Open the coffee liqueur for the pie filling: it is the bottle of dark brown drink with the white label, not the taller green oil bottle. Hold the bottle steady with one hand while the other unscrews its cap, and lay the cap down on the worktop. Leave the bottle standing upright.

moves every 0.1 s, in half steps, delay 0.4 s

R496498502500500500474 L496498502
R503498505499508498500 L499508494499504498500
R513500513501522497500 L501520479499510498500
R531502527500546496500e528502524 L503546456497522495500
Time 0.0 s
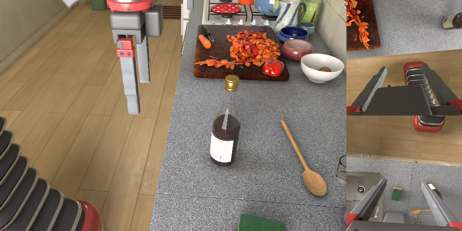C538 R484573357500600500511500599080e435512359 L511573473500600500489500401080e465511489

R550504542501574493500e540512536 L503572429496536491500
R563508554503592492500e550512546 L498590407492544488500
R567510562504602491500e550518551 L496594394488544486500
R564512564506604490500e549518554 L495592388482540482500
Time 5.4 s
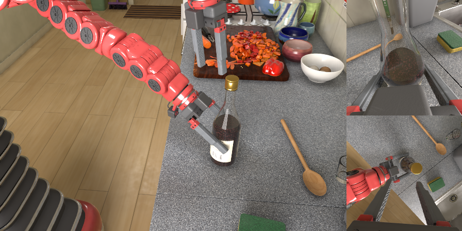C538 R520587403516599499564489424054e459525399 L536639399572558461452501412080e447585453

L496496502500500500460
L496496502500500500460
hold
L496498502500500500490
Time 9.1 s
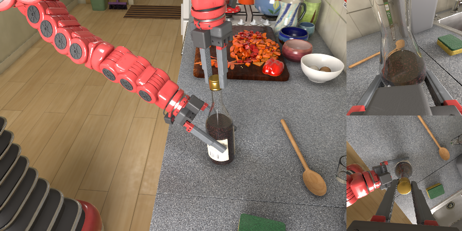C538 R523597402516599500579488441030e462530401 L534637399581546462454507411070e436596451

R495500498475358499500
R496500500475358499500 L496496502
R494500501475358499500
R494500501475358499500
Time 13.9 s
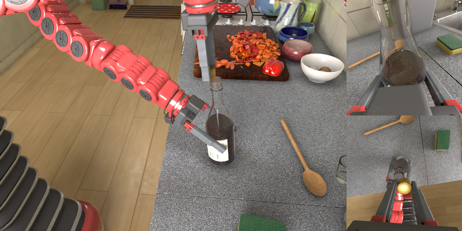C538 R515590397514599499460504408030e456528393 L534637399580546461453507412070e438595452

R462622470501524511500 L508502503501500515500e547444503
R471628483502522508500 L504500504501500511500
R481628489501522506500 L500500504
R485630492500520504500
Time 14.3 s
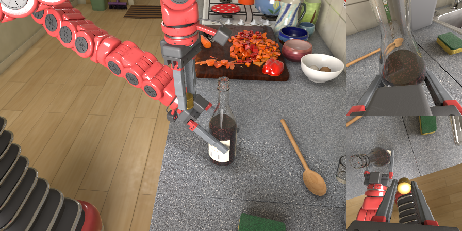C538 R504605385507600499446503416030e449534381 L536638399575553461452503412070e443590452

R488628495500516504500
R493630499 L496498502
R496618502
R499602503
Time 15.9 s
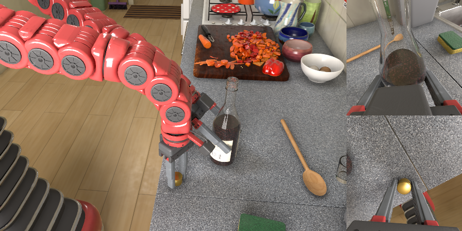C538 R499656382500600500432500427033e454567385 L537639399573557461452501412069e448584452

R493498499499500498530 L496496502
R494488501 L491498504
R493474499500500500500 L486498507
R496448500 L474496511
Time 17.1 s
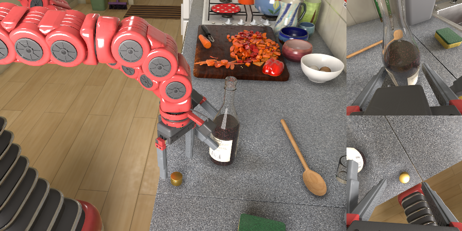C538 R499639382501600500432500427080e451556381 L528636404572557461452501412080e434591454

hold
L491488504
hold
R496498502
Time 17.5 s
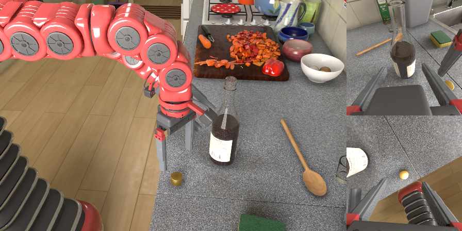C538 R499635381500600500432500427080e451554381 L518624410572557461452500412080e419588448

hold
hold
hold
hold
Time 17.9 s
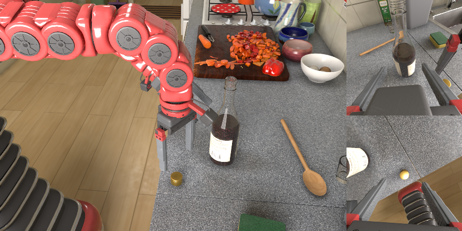C538 R500635382500600500432500427080e451554381 L517623410572557461452500412080e418587447

R501496502
hold
hold
hold
hold
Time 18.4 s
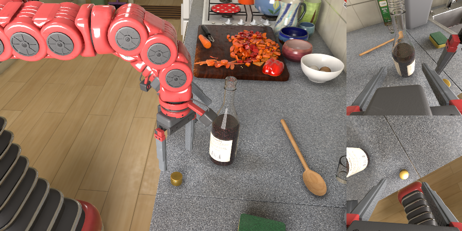C538 R499635382500600500432500427080e451554381 L517623410572557461452501412080e418587447

R496498502
hold
hold
hold
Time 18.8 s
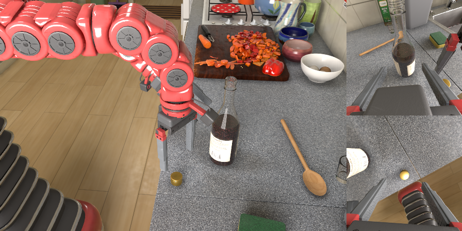C538 R500635382500600500432500427080e451554381 L517623410572557461452501412080e418587447

hold
hold
hold
hold
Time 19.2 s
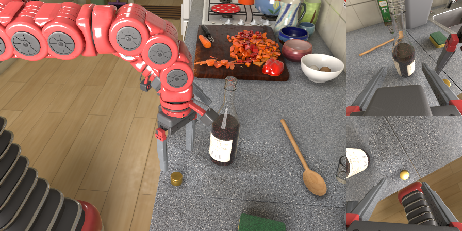C538 R500635382500600500432500427080e451554381 L517623410572557461452501412080e418587447

hold
hold
hold
hold
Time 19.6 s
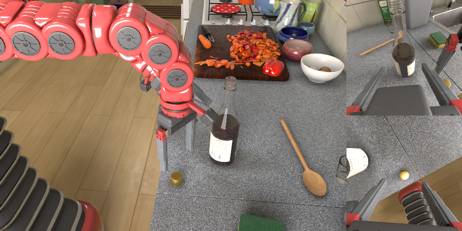C538 R500635382500600500432500427080e451554381 L517623410572557461452501412080e418587447

done
